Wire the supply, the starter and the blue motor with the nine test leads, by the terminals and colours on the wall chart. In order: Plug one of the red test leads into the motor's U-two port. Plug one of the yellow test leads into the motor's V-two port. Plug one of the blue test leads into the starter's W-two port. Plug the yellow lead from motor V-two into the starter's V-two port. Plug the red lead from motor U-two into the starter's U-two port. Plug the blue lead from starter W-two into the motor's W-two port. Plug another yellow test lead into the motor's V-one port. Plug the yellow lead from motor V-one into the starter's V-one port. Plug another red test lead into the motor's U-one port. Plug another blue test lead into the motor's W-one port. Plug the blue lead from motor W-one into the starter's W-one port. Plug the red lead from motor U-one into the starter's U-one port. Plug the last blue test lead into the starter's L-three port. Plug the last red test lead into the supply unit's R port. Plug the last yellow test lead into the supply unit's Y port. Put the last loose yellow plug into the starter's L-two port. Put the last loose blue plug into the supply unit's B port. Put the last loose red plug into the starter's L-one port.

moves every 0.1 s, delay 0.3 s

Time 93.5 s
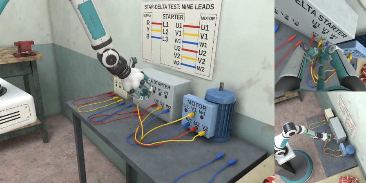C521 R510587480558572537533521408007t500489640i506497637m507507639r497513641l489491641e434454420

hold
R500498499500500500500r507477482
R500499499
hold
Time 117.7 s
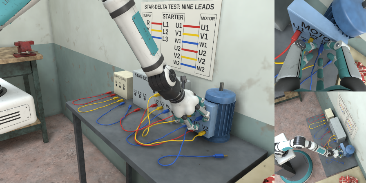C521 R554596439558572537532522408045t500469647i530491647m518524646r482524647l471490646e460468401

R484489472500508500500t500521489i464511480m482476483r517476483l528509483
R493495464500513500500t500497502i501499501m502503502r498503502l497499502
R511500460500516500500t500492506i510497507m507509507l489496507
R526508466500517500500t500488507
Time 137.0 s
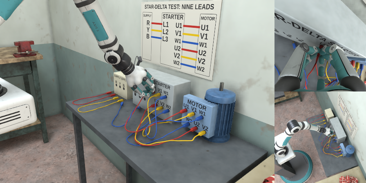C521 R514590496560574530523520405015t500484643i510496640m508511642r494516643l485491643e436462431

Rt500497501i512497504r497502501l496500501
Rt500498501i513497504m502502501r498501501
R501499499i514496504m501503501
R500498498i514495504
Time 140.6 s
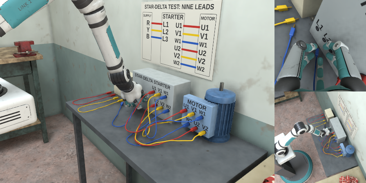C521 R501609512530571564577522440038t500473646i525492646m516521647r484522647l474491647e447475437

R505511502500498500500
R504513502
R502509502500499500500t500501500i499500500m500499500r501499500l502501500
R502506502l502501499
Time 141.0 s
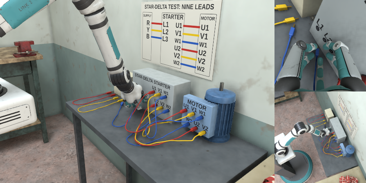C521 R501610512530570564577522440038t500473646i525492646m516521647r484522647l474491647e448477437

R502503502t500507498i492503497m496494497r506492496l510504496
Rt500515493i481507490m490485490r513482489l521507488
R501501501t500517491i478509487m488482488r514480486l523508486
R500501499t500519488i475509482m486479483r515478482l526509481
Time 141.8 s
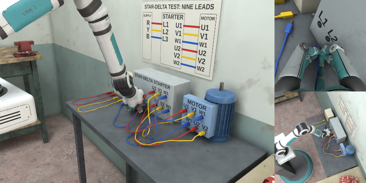C521 R502616513529571564578522441006t500488640i508496638m506507638r496511640l487493641e450481439

R500498500
R500492499t500513492
R500486498t500514491i479508484m486483483r512478482l526512478
R500483497m486483482l526512478
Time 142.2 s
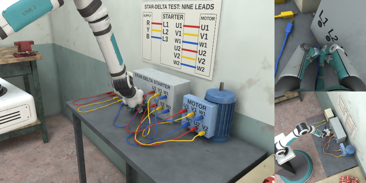C521 R502616513528571565578522442004t500489640i508496639m506506639r497511640l488493642e450481439

R500484498i478509483m485482482l527512478
R500490499t500514490r512478481
Rl524510480
Rm485481481
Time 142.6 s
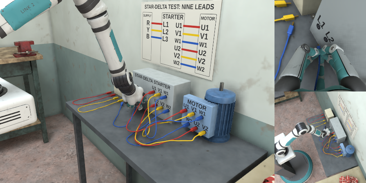C521 R502612512528571565578522442002t500490640i509496640m506505640r497509640l489495642e449478437

Ri478509482l524510479
Rt500515490
R499498499
R491498495501497500500m485481481
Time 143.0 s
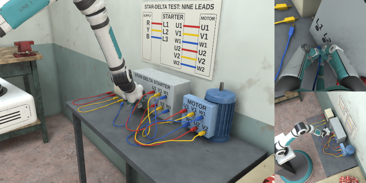C521 R502610512528571564578522441001t500490640i508496640m505506640r497507640l492495642e448476437

R482497491501494500500i477509482
R477497489501491499500t500513491i480508485m486482484r511482484l521509482
R475498490501488499500t500508495i486506491m490488490r507488490l515507489
R475500492501486500500t500505498i491504495m493492494r506491494l512505492
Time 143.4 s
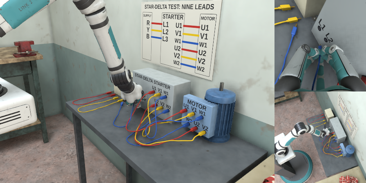C521 R499610511526571566580522444000t500490641i508496640m505506640r497507640l493496641e448476436

R476501493502484500500t500492504i508498505m504506504r496505504l495500503
R476501494502483500500t500496503i503500503m500502502r499501502l500501501
R476502494501483501500t500494504i508499505m503506504r495507504l494499503
R476502496501483501500t500498501i503500502m501502501r500501501l499500501
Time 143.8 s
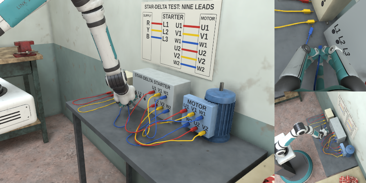C521 R488609508515570570589522459002t500489642i507496641m505506641r495507642l491496643e447473434

R477503498502482500500t500509495i488505493m492489492r508489492l513504492
R479504501502482500500t500500501i501500501m501501501r499501501l499499501
R481504503501483501500t500503499i496501498m498497499r502497498l503501498
R482505504501483501500t500508496i489503493m494491494r506491493l511504493
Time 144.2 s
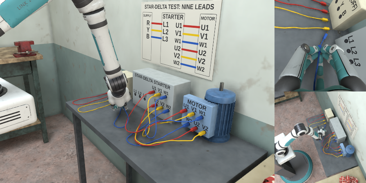C521 R477610506496568573596523483013t500484646i514495645m508511645r492511645l487496645e449474433

R484506504501484500500t500499501i504498502m503504502r498504502l496499502
R490505502m503505503r497505503
Ri507498504m504506504r496506504l493498504
Ri503499502m501503502l496499502
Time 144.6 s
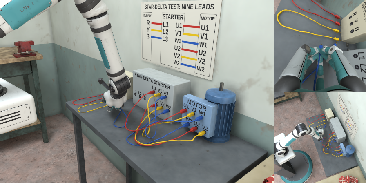C521 R469613508478567571597523509004t500488644i508498643m506507643r494507643l491497643e451477435

Rr500501501l499500501
R500499499
hold
Rr500499500
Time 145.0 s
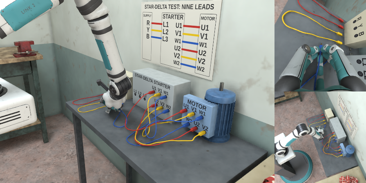C521 R467614508474567570596523513015t500485646i515495647m509513647r490513647l485495647e451479436

Rt500497500i502499500m502502500r499501500l498499500
Rt500494500i505498500m504505500r497504500l494498500
Rt500491500i509497500m506507500r495507500l491497500
Rt500491500i509497500m506508500r494508500l491497500
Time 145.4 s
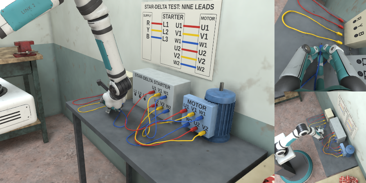C521 R467614508475567570596523513015t500485646i515495647m509513647r491513647l485495647e451479436

Ri507498500
hold
Rm501501500
hold
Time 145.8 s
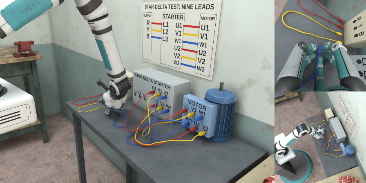C521 R467614508475567570596523513033t500475646i523492646m514520646r486519647l477493647e451479436

R500498499
hold
hold
R499498499
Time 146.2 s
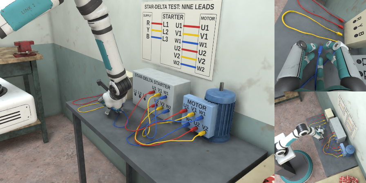C521 R467614508475567570596523513038t500473646i525492646m516522647r484522647l475492647e451479436

hold
R500497499
R500496499499499500500
R499491500498498499500
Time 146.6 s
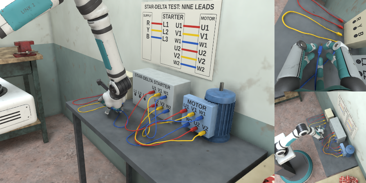C521 R467613508475567570596523513038t500473646i525492646m516522647r484522647l475492647e451479436

R497489503496497498500
R495495506496497498500
R494501507496498499500
R497502505498499499500
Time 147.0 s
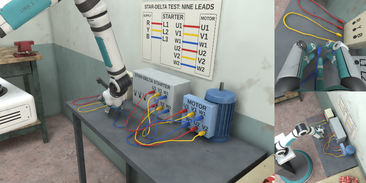C521 R467611509474568568596522514038t500473646i525492646m516522647r484522647l475492647e450477435

hold
R500499498
hold
hold
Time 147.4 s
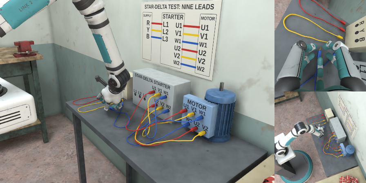C521 R465611511473572564596521516038t500473646i525492646m516522647r484522647l475492647e447476437

R501497499496494498500
R502495500492488496500
R503493501490486494500
R503493500490487494500
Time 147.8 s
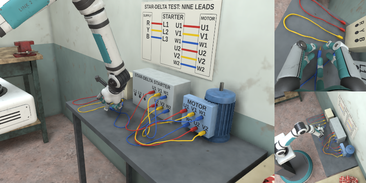C521 R465611511473572564596521517038t500473646i525492646m516522647r484522647l475492647e447476437

R504494501491487495500
R504496501491488495500
R502503501494492497500
R500509502498497499500
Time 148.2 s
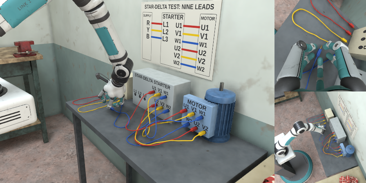C521 R466609511468583545592517535038t500473646i525492646m516522647r484522647l475492647e445475438

R500508501
hold
hold
hold
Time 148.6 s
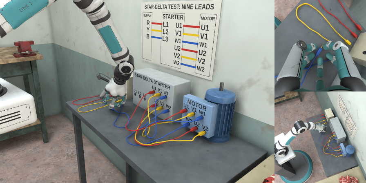C521 R467612512467587538590516541038t500473646i525492646m516522647r484522647l475492647e445477441

R500505502500501499500
R499511504
R499512504501501500500
R499509503t500501500i499500500m499499500r502498500l502501500
R499505501t500502500i497501499m498497499r503497499l504501499
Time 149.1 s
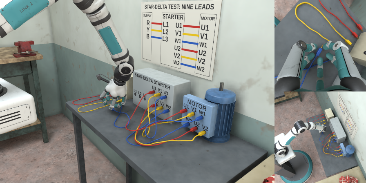C521 R467613512468587538590516540038t500473646i525492646m516522647r484522647l475492647e445478441

R499502499t500509496i487504494m492489494r508489494l513504494
Rt500517492i476508487m485480487r514480487l523507487
R500501499t500518490i475508485m485479485r515479484l525508484
R500501499t500517490i478507484m486481484r514477482l524511482
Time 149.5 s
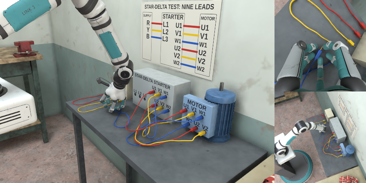C521 R467617514468587539591515540035t500474646i525492646m515521646r486520647l477493646e446481443

Rt500514491i483506486m488483484r512477481l523514480
R500500499i484506488
Rt500512492m488484485r510478482
hold
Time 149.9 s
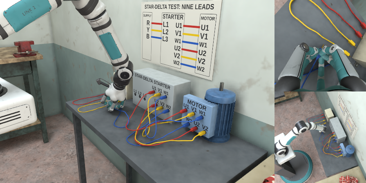C521 R466618514468586539591515540008t500488640i507497637m506508639r496513641l488491641e446482444

R500496498l522514481
R502486497
R505476496500501500500
R511476493500506500500
